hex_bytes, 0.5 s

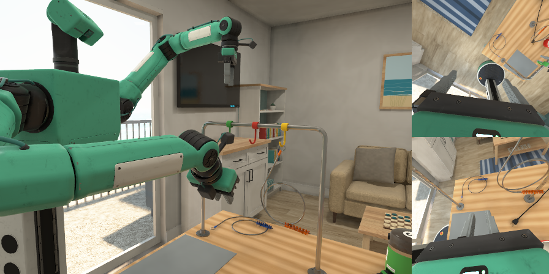R 47 235 668, 32 70 64, 86 7 -51, 25. L 93 -99 1083, 0 100 0, -21 0 -98, 110. Base. Camera 433, 0 12 99, 100 -1 0

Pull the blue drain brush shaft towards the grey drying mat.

5485BAC9397A4E548ECC1800800800800800800000800800800
